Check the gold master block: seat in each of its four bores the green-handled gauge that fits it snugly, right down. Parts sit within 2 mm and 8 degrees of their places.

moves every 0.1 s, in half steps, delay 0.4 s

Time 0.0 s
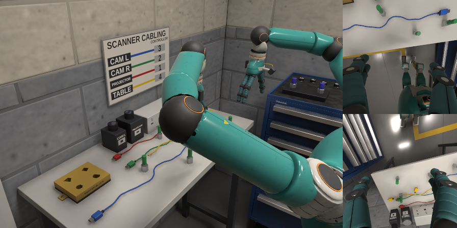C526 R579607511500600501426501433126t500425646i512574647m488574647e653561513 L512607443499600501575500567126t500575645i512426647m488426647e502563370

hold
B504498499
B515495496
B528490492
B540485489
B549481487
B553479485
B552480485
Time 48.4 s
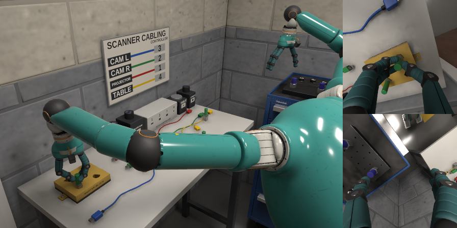C526 R630594572500600501405500469126t500425646i512574647m488574647e690570544 L421643424505600504410506458004t500511645i512490647m488489647e481590383

L500502500t500495498i500503499m500505498
Lt500501500i500501500m500501500
L500500500t500502500i500498500m500498500
Lt500503500i500497500m500497500
Lt500503500i500495500m500496500
L500498500t500507500i500491500m500492500
L500482500i500491500m500492500
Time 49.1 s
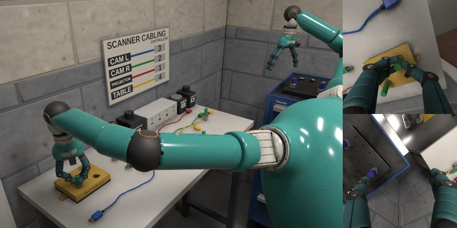C526 R630594572500600501405500469126t500425646i512574647m488574647e690570544 L421644424505600504410506458005t500512645i512490647m488488647e482590383

L504462501i500494500m500496500
L520444509i500498500
L538434516m500501500
L563452528499498499500
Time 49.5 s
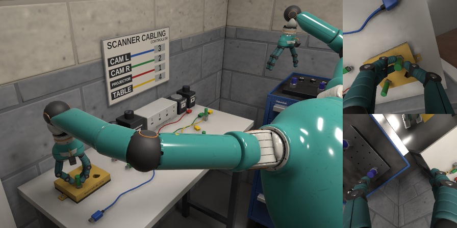C526 R630594572500600501405500469126t500425646i512574647m488574647e690570544 L421643424505600504410506458017t500517646i512484647m488483647e482590383

L586478539
L596494543
L597500545
L597502545
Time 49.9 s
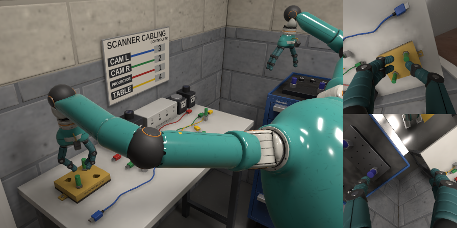C526 R630594572500600501405500469126t500425646i512574647m488574647e690570544 L427631427504600504410506457023t500520646i512480647m488480647e483587381

L599502546
L599500546500498497500e501502496
L597500545
L596500546
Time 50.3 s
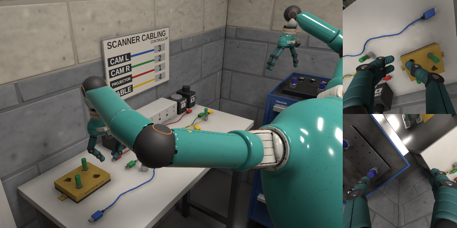C526 R630594572500600501405500469126t500425646i512574647m488574647e690570544 L448630436505600503410506457023t500520646i512480647m488480647e488582375

L599502546
L599500546
L599500546499500499500
L596500546499498499500
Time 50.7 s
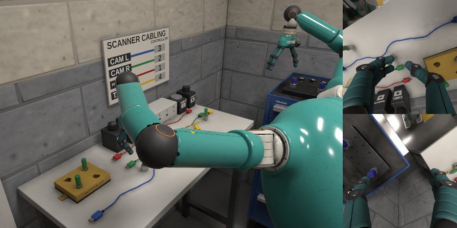C526 R630594572500600501405500469126t500425646i512574647m488574647e690570544 L470629446505600503411506456023t500520646i512480647m488480647e489581373

L594502545
L593506543e470518572
L586514539
L558522527
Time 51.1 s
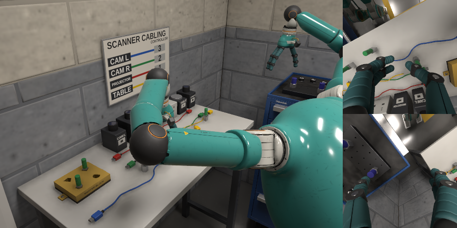C526 R630594572500600501405500469126t500425646i512574647m488574647e690570544 L492630456505600503411506456023t500520646i512480647m488480647e485584380

L528528514
L510518504
hold
hold
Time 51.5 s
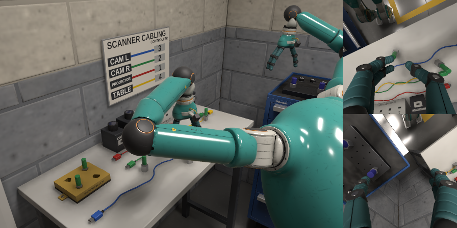C526 R630594572500600501405500469126t500425646i512574647m488574647e690570544 L511632465505600503411506455023t500520646i512480647m488480647e478588395

hold
hold
hold
hold
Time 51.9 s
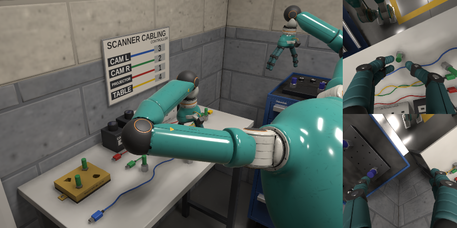C526 R630594572500600501405500469126t500425646i512574647m488574647e690570544 L514635466506600503411507455023t500520646i512480647m488480647e477590399

L500512503
L501524504
L503536506
L501542507
L501536504
L501524501
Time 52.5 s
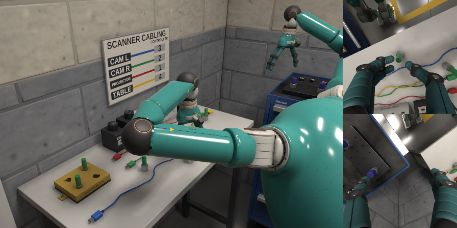C526 R630594572500600501405500469126t500425646i512574647m488574647e690570544 L514637467506600503411507455023t500520646i512480647m488480647e477590399

L500512500
L500504500
hold
hold
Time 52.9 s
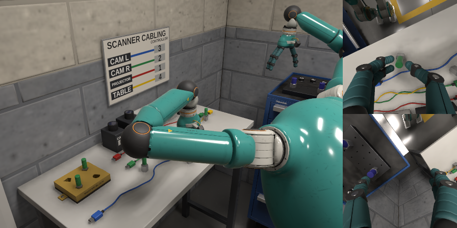C526 R630594572500600501405500469126t500425646i512574647m488574647e690570544 L514644468506600503411507455023t500520646i512480647m488480647e476593400

hold
Lt500495500i500506500m500505500
hold
L499500499t500495500m500505500
Lt500495500i500506500m500505500
Lt500495500i500506500m500505500
Lt500495500i500506500m500505500
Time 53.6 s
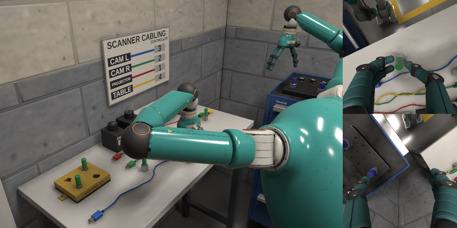C526 R630594572500600501405500469126t500425646i512574647m488574647e690570544 L514645468506600503411507455022t500520646i512481647m488481647e476594400

Lt500500499i500501500m500506500
Lt500497498i500503498m500502499
Lt500492497i500506497m500504498
Lt500489496i500508497m500505497
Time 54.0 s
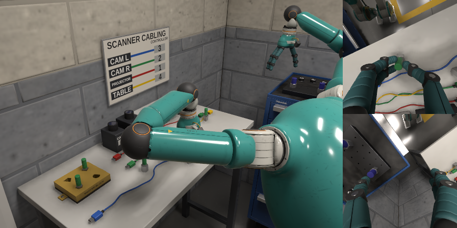C526 R630594572500600501405500469126t500425646i512574647m488574647e690570544 L514645467506600503411507455009t500514646i512488647m488487647e476594399

L501498499t500491497i500506498m500504498
L501490499m500505498
L500478500t500493497
L500462500i500507497
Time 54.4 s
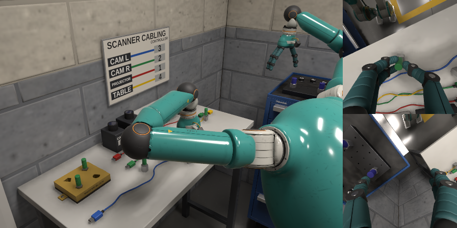C526 R630594572500600501405500469126t500425646i512574647m488574647e690570544 L514645467506600503411507455007t500513645i512489647m488489647e476594399

L500452500
L501458501t500492497m500506497
L501472501t500491496i500508497m500507497
L500486500t500490496i500509497m500508497
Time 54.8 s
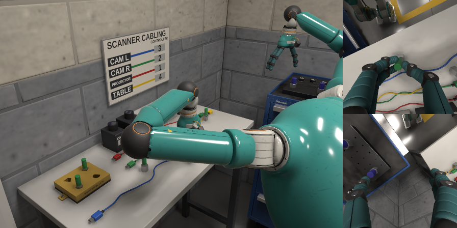C526 R630594572500600501405500469126t500425646i512574647m488574647e690570544 L514643467506600504411507455005t500512645i512489647m488489647e476593399

Lm500507497
hold
hold
L493492496500512500500
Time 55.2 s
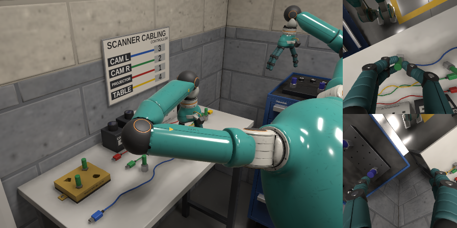C526 R630594572500600501405500469126t500425646i512574647m488574647e690570544 L514635467506600504411507455005t500512645i512489647m488490646e476591401

L483484489500526500500
L471484478500544500500
L461490471499562499500
L455492468499568499500
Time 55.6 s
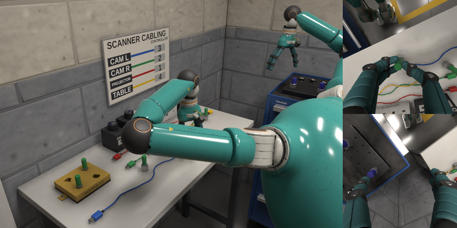C526 R630594572500600501405500469126t500425646i512574647m488574647e690570544 L514634467506600503411507455005t500512645i512490647m488490646e476591401

L454494467500570500500
L454496467500572500500
L455498468500572500500
L454498470501570499500
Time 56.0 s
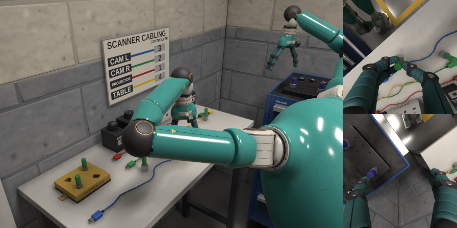C526 R630594572500600501405500469126t500425646i512574647m488574647e690570544 L508631463507600501401507486005t500512645i512490647m488490646e478589394

L452496471500570500500
L451496473500570500500
L449498477500570500500
L448498478500572500500
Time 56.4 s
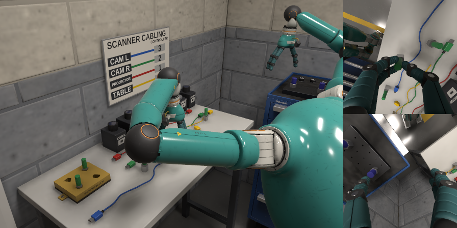C526 R630594572500600501405500469126t500425646i512574647m488574647e690570544 L498630456507600497408507539005t500511645i512490647m488490646e481587385

L448498481500572500500
L446498482501570501500
L448498484500570500500
L446498485500570500500
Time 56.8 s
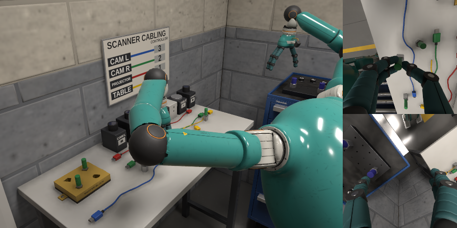C526 R630594572500600501405500469126t500425646i512574647m488574647e690570544 L486630450505600494440508580005t500511645i512490647m488490646e485584380

L445498487500570500500
L446498488501572501500
L446498491501572501500
L446498491500570500500
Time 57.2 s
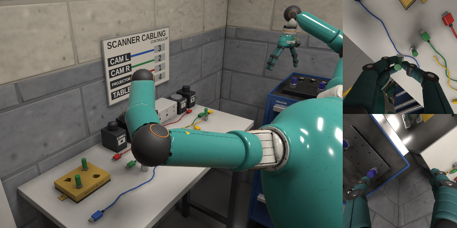C526 R630594572500600501405500469126t500425646i512574647m488574647e690570544 L474629446501600492490508599005t500511645i512490647m488490646e486583377

L445498492500570500500
L445498492501570501500
L445500492501570501500
L444500491500570500500
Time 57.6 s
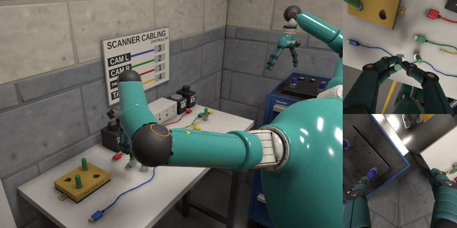C526 R630594572500600501405500469126t500425646i512574647m488574647e690570544 L462629443497600493543508590005t500511645i512490647m488490646e486583377

L445500492500572500500
L445502492501572501500
L448504492501566501500
L460506494501552501500
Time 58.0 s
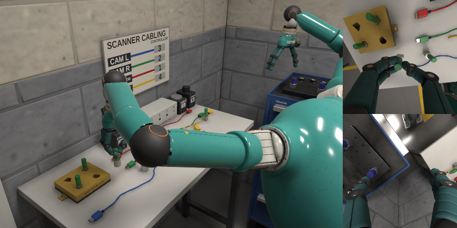C526 R630594572500600501405500469126t500425646i512574647m488574647e690570544 L450629441494600496583508556005t500511645i512490647m488490646e486584378

L472510497500536503500
L486506497499518501500
L497502500
hold
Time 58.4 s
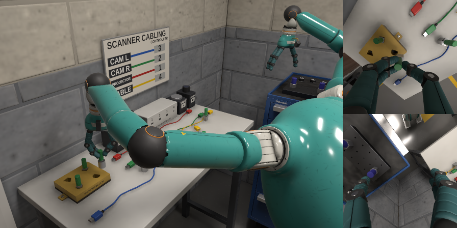C526 R630594572500600501405500469126t500425646i512574647m488574647e690570544 L437630440492600499600508506005t500511645i512490647m488490646e484586380

hold
hold
L499510499
L497520500
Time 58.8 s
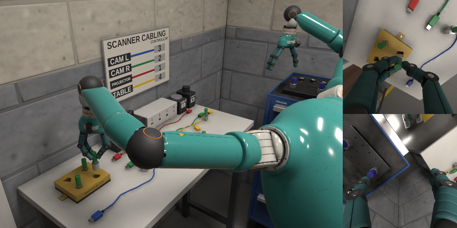C526 R630594572500600501405500469126t500425646i512574647m488574647e690570544 L433631439492600500599508490005t500511645i512490647m488490646e483587381

L497524500501500499500
L497524500
L497518497
L500512497
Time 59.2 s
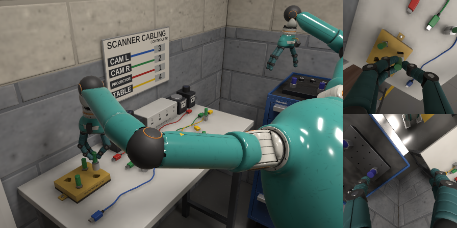C526 R630594572500600501405500469126t500425646i512574647m488574647e690570544 L433632439492600500599508490005t500511645i512490647m488490646e483587381

L500508497
L500508497i500509496m500506498
L499506499
L500504500
